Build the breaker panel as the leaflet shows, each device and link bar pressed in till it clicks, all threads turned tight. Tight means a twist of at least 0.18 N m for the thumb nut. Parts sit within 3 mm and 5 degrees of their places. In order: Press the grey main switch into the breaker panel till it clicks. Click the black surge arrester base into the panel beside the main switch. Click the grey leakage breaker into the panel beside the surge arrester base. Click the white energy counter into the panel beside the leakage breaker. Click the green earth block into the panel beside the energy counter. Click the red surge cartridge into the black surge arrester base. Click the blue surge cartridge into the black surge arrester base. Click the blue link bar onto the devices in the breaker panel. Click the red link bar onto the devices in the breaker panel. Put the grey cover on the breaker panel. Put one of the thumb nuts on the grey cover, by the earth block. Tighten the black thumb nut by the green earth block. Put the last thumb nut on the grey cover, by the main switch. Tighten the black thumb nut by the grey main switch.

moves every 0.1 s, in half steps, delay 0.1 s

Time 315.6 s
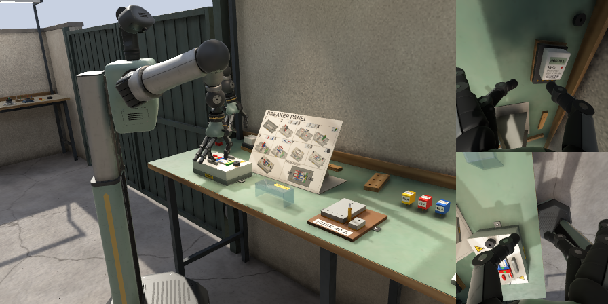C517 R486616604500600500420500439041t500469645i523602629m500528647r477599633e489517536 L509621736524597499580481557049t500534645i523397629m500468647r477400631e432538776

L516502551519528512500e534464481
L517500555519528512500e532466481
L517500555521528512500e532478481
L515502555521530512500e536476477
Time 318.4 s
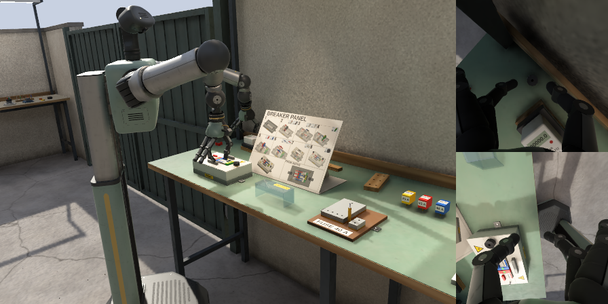C517 R486617604500600500420500439041t500469645i523602629m500528647r477599633e489517536 L522636776506593537599500483049t500534645i523397629m500468647r477400631e454534762

L502552500500488498500t500496500i500502502m500506499r500499499
L500544500t500499500i500501500m500501500r500497498
L500530500m500501500
L496516498t500495499i500501501m500506499r500498498
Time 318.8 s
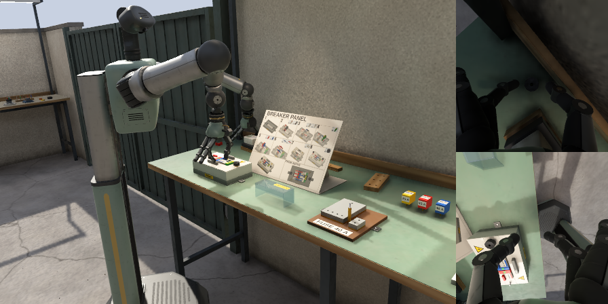C517 R486617604500600500420500439041t500469645i523602629m500528647r477599633e489517536 L523647776503593537600500492044t500532645i523398630m500471646r477400632e458541759

L496504498t500499500i500499499m500501500r500498498
Lt500498500m500503500r500499500
Lt500494499i500504504m500508498r500504503
Lt500498500i500499499m500502500r500501500
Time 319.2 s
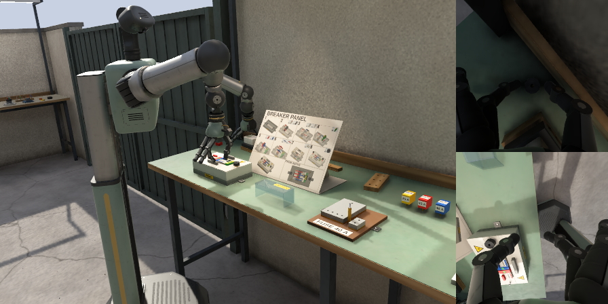C517 R486617604500600500420500439041t500469645i523602629m500528647r477599633e489517536 L522650776504593537600500492040t500530645i523398630m500473646r477397629e458543759

Lt500496501m500504501
L498498498t500497501i500499499m500502502r500496496
Lt500496501m500503501
Lt500495500m500505500
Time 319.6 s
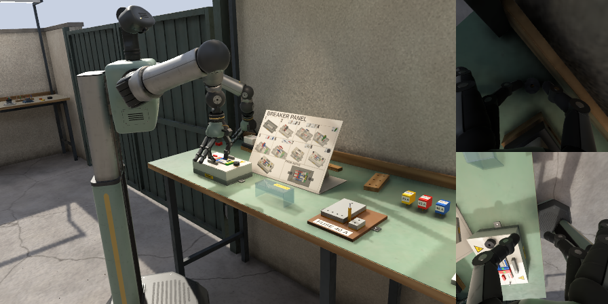C517 R486617604500600500420500439041t500469645i523602629m500528647r477599633e489517536 L522650776503593537600500492032t500527645i523401632m500477647r477402634e458543759

Lt500494500m500506500
Lt500494500m500506500
Lt500498499m500504499
Lt500495498i500500499m500509496r500497497
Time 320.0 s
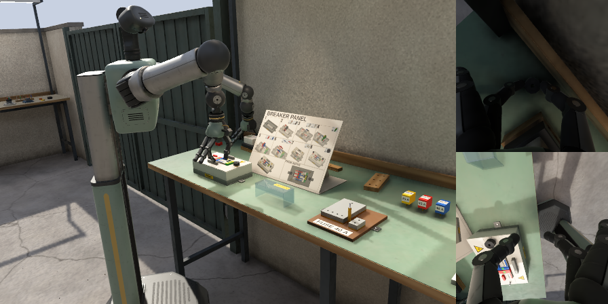C517 R486617604500600500420500439041t500469645i523602629m500528647r477599633e489517536 L523650776504593537600500492024t500522646i523399631m500481648r477402634e459543759

Lt500491496i500504503m500515493r500501500
Li500506505m500515494r500504503
Lt500489497i500506505m500515495r500505503
Li500504503r500503502
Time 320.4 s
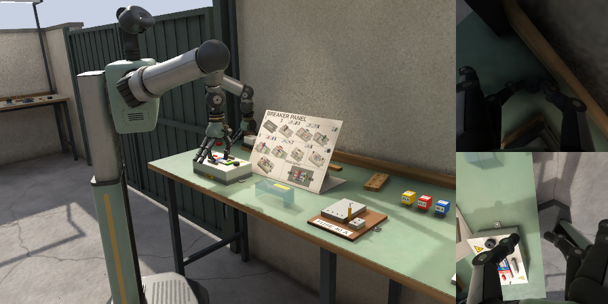C517 R486617604500600500420500439041t500469645i523602629m500528647r477599633e489517536 L522650776503593537600500492022t500522645i523406637m500482646r477408638e459543759

Lt500490497i500504502r500501501
Li500503502r500499499
hold
Li500505503m500516494r500499499
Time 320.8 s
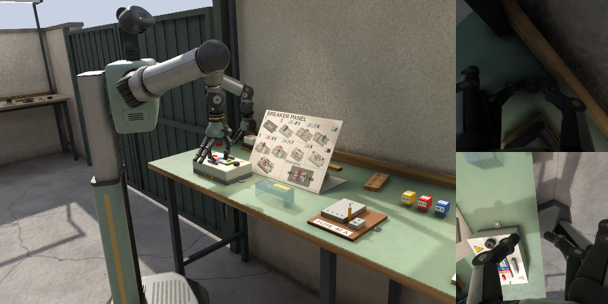C517 R486617604500600500420500439041t500469645i523602629m500528647r477599633e489517536 L522650776503593537600500492022t500521645i523411639m500482647r477412641e459543759

Li500504502
L498494500
L498472498i500503502
L498444496i500504502
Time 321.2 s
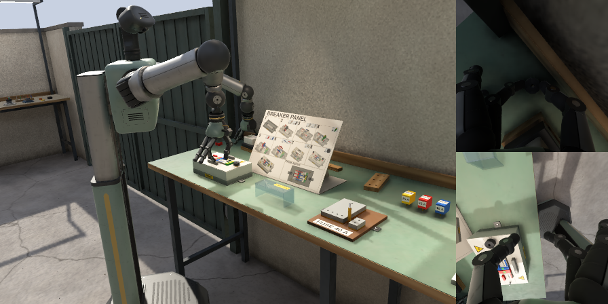C517 R486617604500600500420500439041t500469645i523602629m500528647r477599633e489517536 L522649777503593537600500492022t500521645i523415642m500482647r477415643e458542759

L495416494
L491402487500504500500
L477414464500508502500i500502501
L464436437500510502500
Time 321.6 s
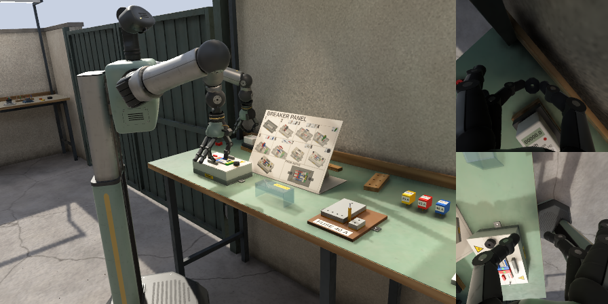C517 R486617604500600500420500439041t500469645i523602629m500528647r477599633e489517536 L521632774505593537599499490022t500521645i523419644m500482647r477415643e454534762

L455464420500510500500i500502501e488474505
L450484412500512500500e498470496
L448496410500512502500e507476489
L448498406500512502500e515476483
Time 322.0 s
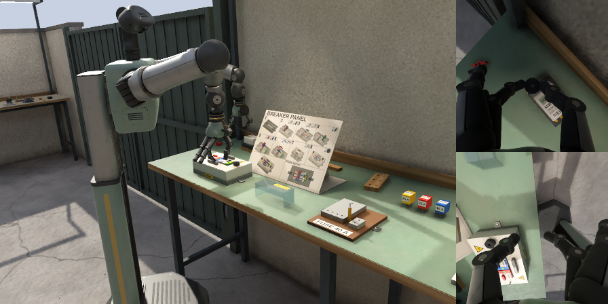C517 R486617604500600500420500439041t500469645i523602629m500528647r477599633e489517536 L513625760507593537598499482022t500521645i523420645m500482647r477415643e450527764

L446498406500512500500e520474476
L448496406500512500500e525464468
L447498404500512500500e533462459
L448498406500512502500e538472454
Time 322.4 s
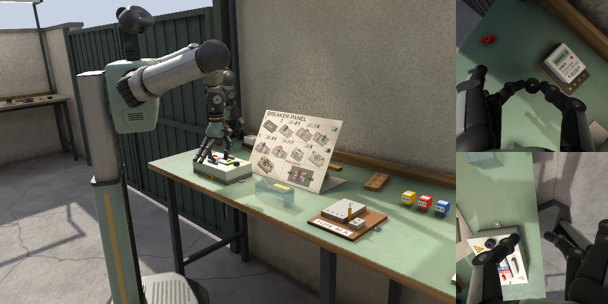C517 R486617604500600500420500439041t500469645i523602629m500528647r477599633e489517536 L500625737511592536596500472022t500521645i523420645m500482647r477415643e454520759

L448498408498512502500e541468442
L448498408498512502500e543470438
L446498406500512500500e548480430
L446498406500512500500e549474415
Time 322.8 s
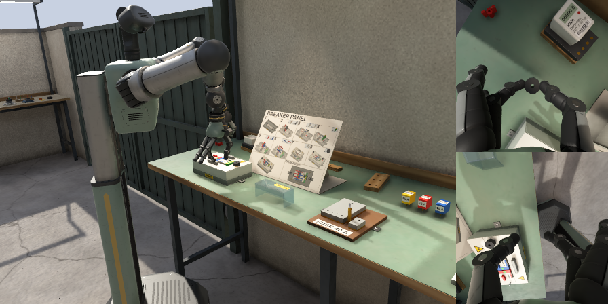C517 R486617604500600500420500439041t500469645i523602629m500528647r477599633e489517536 L489625717513593535593500464022t500521645i523420645m500482647r477415643e462513748

L448498406498512500500e546474406
L448498406498512502500e542482404
L448498408498512502500e532476389
L446498408500512500500e530480381
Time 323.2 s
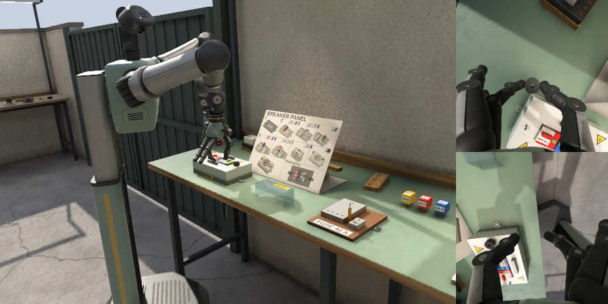C517 R486617604500600500420500439041t500469645i523602629m500528647r477599633e489517536 L478624697516593534589501455022t500521645i523420645m500482647r477415643e473508727

L448498410500512500500e524496389
L451498418498510502500e511492397
L463498439498508500500e498480410
L475498462e495486442
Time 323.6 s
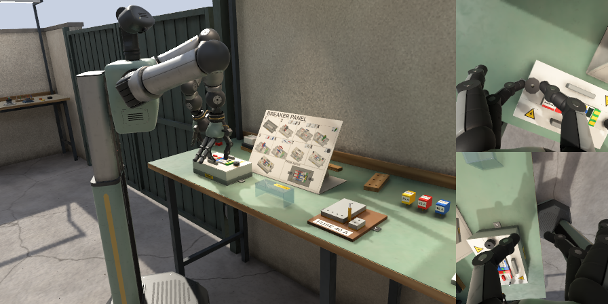C517 R486617604500600500420500439041t500469645i523602629m500528647r477599633e489517536 L469624680519593533586501449022t500521645i523420645m500482647r477415643e478505702

L486500481e498496476
hold
L498500504500502502500
hold
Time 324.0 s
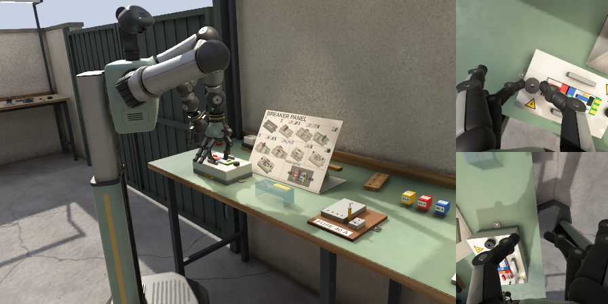C517 R486617604500600500420500439041t500469645i523602629m500528647r477599633e489517537 L466624675520593532585500447022t500521645i523420645m500482647r477415643e477503693

L498498500500500500500
L498498500
hold
hold
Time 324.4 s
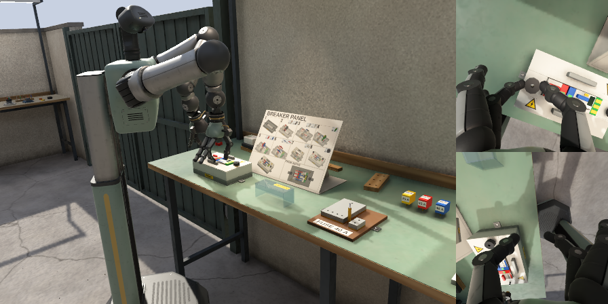C517 R486617604500600500420500439041t500469645i523602629m500528647r477599633e489517536 L466624675519593532585501447022t500521645i523420645m500482647r477415643e477503693

hold
hold
L498500504
hold
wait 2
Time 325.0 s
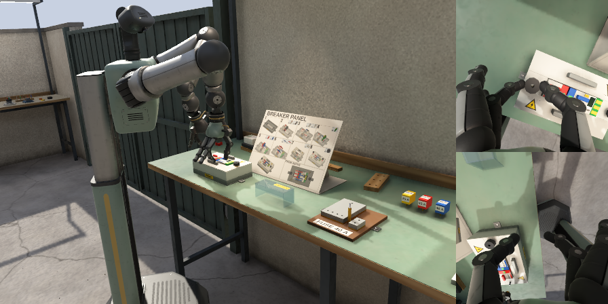C517 R486617604500600500420500439041t500469645i523602629m500528647r477599633e489517536 L466624675519593532585501447022t500521645i523420645m500482647r477415643e477503694

L496514502
L494528505
L496528502498498500500
L498522502
L496518502
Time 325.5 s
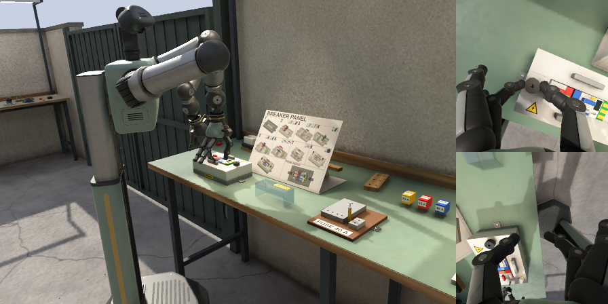C517 R486617604500600500420500439041t500469645i523602629m500528647r477599633e489517536 L466628675519593532585501447022t500521645i523420645m500482647r477415643e479507692

L496514502
L496508500
hold
hold
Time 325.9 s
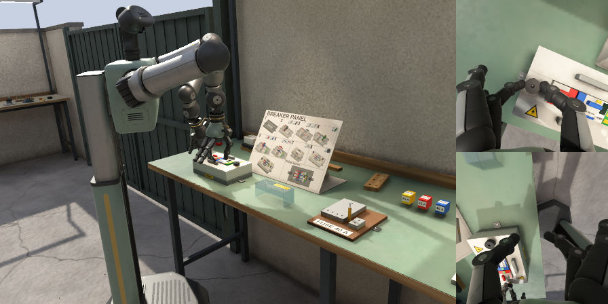C517 R486617604500600500420500439041t500469645i523602629m500528647r477599633e489517536 L466632675519593532585501448022t500521645i523420645m500482647r477415643e480510692

hold
hold
L498504502t500489496i500501500m500518492
L498508502t500492497m500514494r500497498
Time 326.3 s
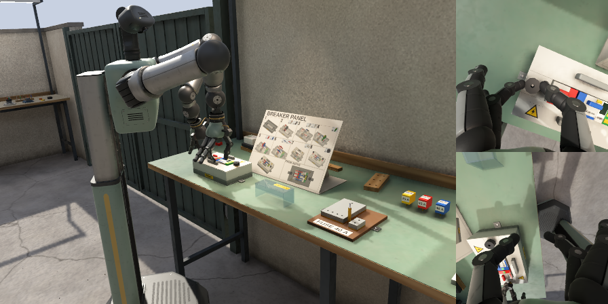C517 R486617604500600500420500439041t500469645i523602629m500528647r477599633e489517536 L466632675519593532585501448022t500521645i523420645m500482647r477415643e480510691

Lt500497499m500505499r500499499
Lt500501500i500499500m500499501r500499500
Lm500499501
Lt500501500m500499500r500498499
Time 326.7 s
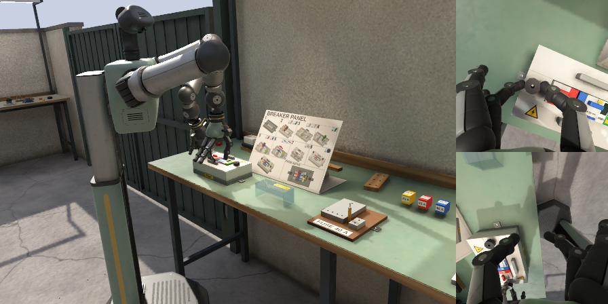C517 R486617604500600500420500439041t500469645i523602629m500528647r477599633e489517536 L466633675519593532585501447023t500522645i523421645m500481646r477417644e480511691

Lt500501500m500499500
Lt500503500i500497499m500496500r500497498
Lt500507500i500491495m500492500r500493495
Lt500506500i500488493m500493500r500490493
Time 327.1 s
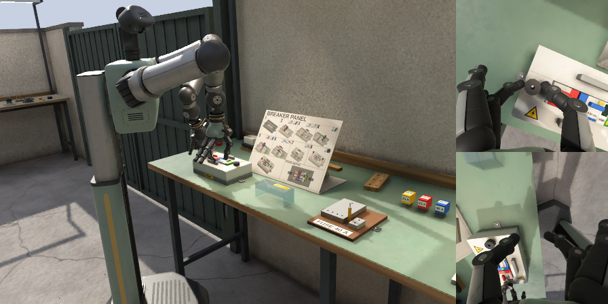C517 R486617604500600500420500439041t500469645i523602629m500528647r477599633e489517536 L466633675519593532585501448027t500524645i523420645m500479647r477415642e480511691

Lt500503500i500489493m500496500r500492494
L496500502500498498500i500489493r500487490
L498500502498492498500i500491493
L498498502494484501500i500493494r500492493
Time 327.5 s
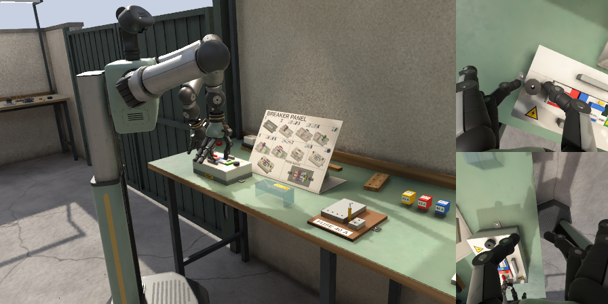C517 R486617604500600500420500439041t500469645i523602629m500528647r477599633e489517536 L466633675519593532585500448038t500529645i523407637m500473647r477409638e481512691

L498498502492474499500i500494494
L498498502490468499500i500493494r500496497
L500498502488468499500i500494495r500496497
L500498502488468499500i500497498
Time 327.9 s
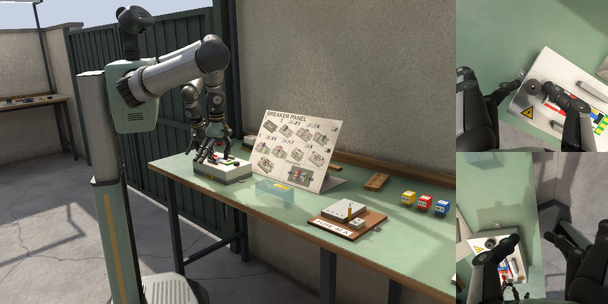C517 R486617604500600500420500439041t500469645i523602629m500528647r477599633e489517536 L466633675514594530593498464038t500529645i523402633m500473647r477404635e481512697

L498498502490466499500i500498498r500496497e498498540
L498498502490466499500r500496496
L500498504488468499500
L498500502488468499500r500496497
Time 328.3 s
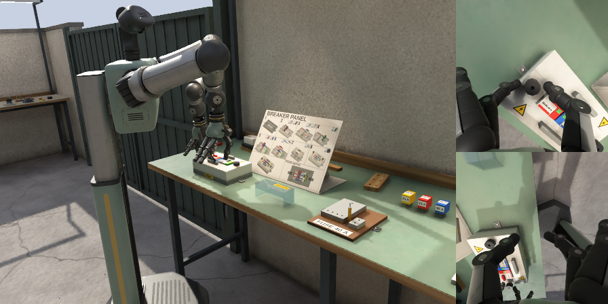C517 R486617604500600500420500439041t500469645i523602629m500528647r477599633e489517536 L466633676508597525599495489038t500529645i523398630m500473647r477400632e480512705

L498500502490468499500
L498498502490466499500e491498539
L498498504488466499500r500499499
L498498504488466499500
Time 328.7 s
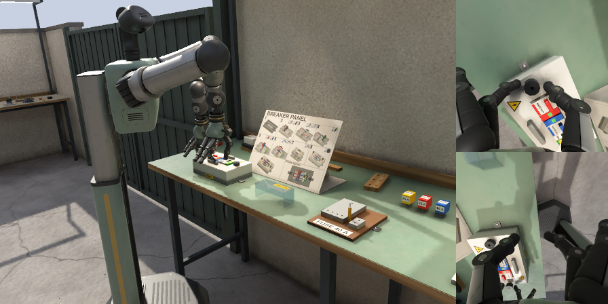C517 R486617604500600500420500439041t500469645i523602629m500528647r477599633e489517536 L466633676504598519599494511038t500529645i523398629m500473647r477398630e479512714

L498498502488468499500
L498498502488468499500
L498498502490466499500
L498498502490466499500
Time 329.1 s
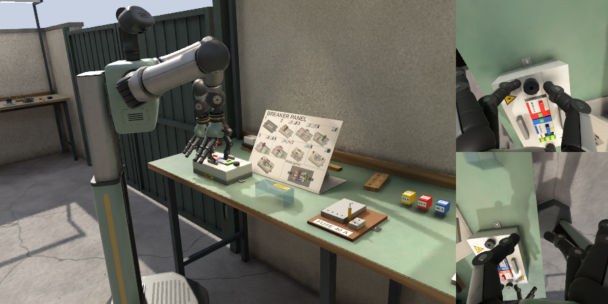C517 R486617604500600500420500439041t500469645i523602629m500528647r477599633e489517536 L466633676500600509592496539038t500529645i523398629m500473647r477397629e476514724

L498500502490468499500
L498500502490472499500
L498498502492480499500e488502527
L498498502496486498500t500498500m500503500
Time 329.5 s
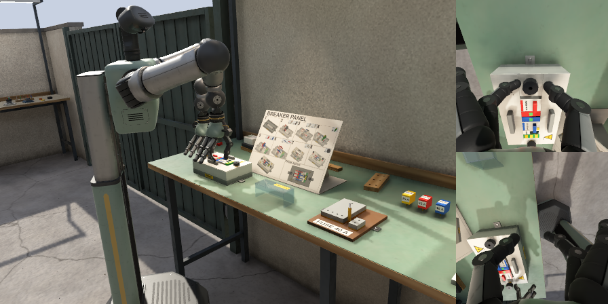C517 R486617604500600500420500439041t500469645i523602629m500528647r477599633e489517536 L466633676500600502580499560038t500529645i523398629m500473647r477398629e473516732

L498500500498494498500t500495500m500506500
hold
L498498500500504500500t500495500m500506500
L498498500500506500500t500495500m500500499
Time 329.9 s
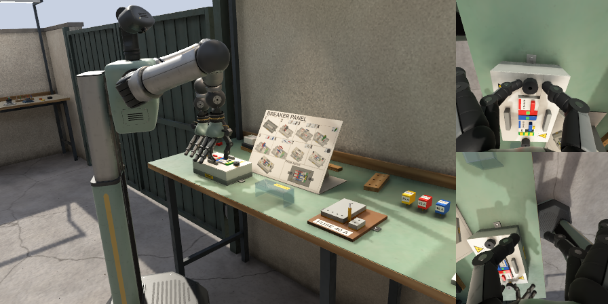C517 R486617604500600500420500439041t500469645i523602629m500528647r477599633e489517536 L466633676500600500576500564031t500526645i523398629m500477647r477398629e472516734

Lt500495500m500500499
L498500502500504500500t500495500
Lt500495500
Lt500495500
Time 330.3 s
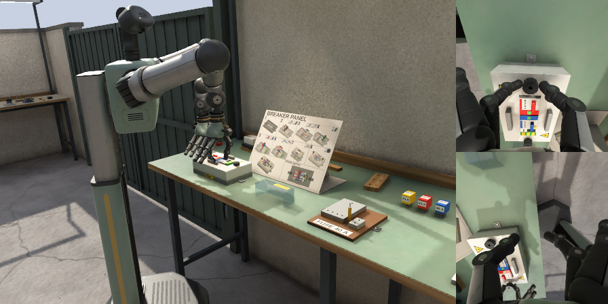C517 R486617604500600500420500439041t500469645i523602629m500528647r477599633e489517536 L466633676500600500579500562027t500521645i523398629m500476647r477398629e472516734

L498498500t500495500
Lt500498499m500505499
Lt500495498i500505504m500512497r500504504
Lt500491496i500506505m500517494r500506505
Li500506505r500506505
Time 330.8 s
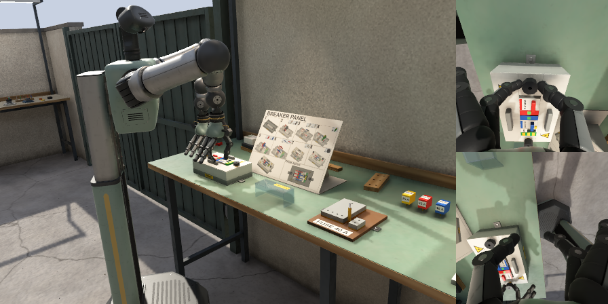C517 R486617604500600500420500439041t500469645i523602629m500528647r477599633e489517536 L466633676500600500579500561023t500518645i523400631m500477647r477399631e472516734

L498498498t500489496i500506505m500517494r500506505
Li500506505r500506505
Li500507505r500507505
Lt500488495i500507504m500518494r500506504
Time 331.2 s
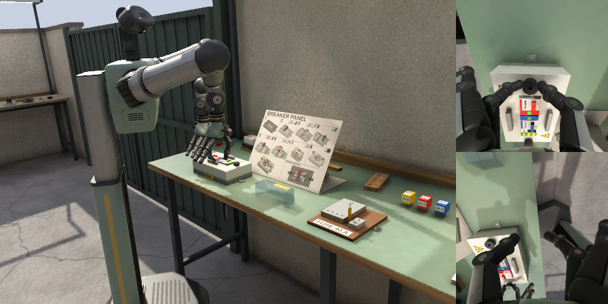C517 R486617604500600500420500439041t500469645i523602629m500528647r477599633e489517536 L466633676500600500579500561021t500517645i523405636m500478646r477405636e472516734

Li500505503
L498498498500522500500i500506503r500504503
L498498498500564500500i500507504r500505503
L500498498500594500500e499490490
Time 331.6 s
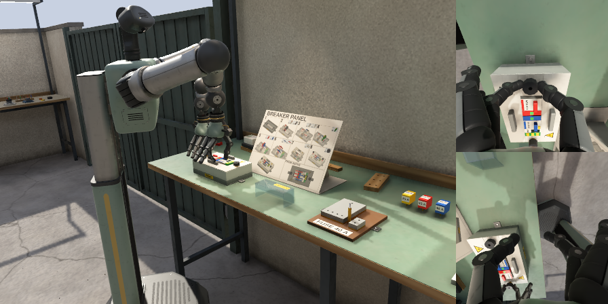C517 R486617604500600500420500439041t500469645i523602629m500528647r477599633e489517536 L466633676500600500586500551021t500517645i523414641m500479646r477411640e472516734

L500498498502608500500i500506503m500517494r500501500
L498498496502606500500r500501500
L498498496500608500500i500503501r500502501e501516508
L496498498500606500500i500503501r500504502
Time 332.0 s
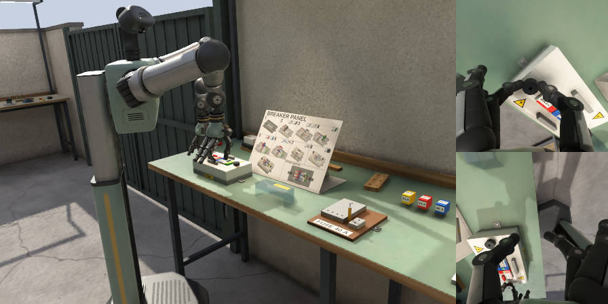C517 R486617604500600500420500439041t500469645i523602629m500528647r477599633e489517536 L467633676500600500597500476021t500518645i523420644m500479646r477415642e473514732

L496498498500606500500
L494498499502608500500
L494498499502606500500r500503501
L494498499502606500500
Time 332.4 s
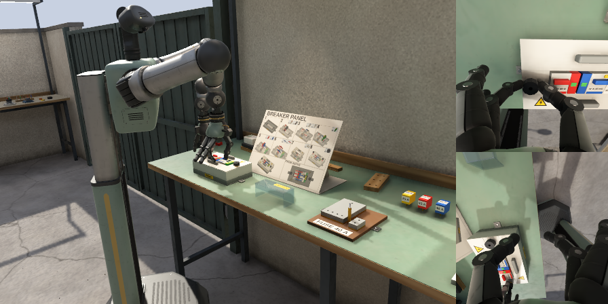C517 R486617604500600500420500440041t500469645i523602629m500528647r477599633e489517536 L467633675500600500559499420021t500518645i523423645m500479646r477418644e473515733

L492498501502606500500e499488490
L492498501502606500500r500502501
L492498503502606502500e501512510
L492498505502606502500e501518512
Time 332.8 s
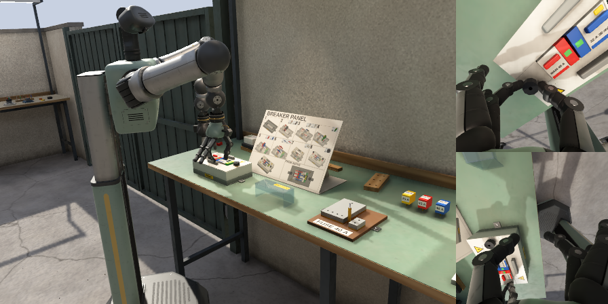C517 R486617604500600500420500439041t500469645i523602629m500528647r477599633e489517536 L467633674501600500475500403021t500518645i523423645m500479646r477421645e473513731

L494498505502604500500e500504502
L494498505502604500500
L495498507502606500500
L495498507502582500500
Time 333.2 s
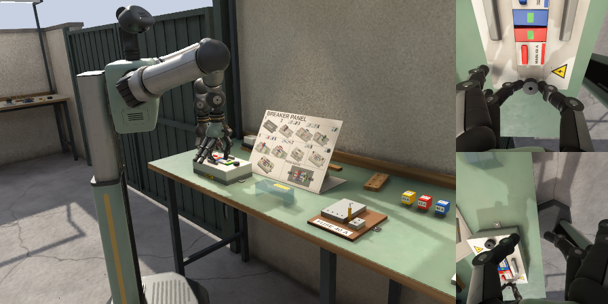C517 R486617604500600500420500439041t500469645i523602629m500528647r477599633e489517536 L466633674500600500414500449021t500518645i523423645m500479646r477422645e473515732

L497498506502540500500
hold
L499498506500502500500
hold
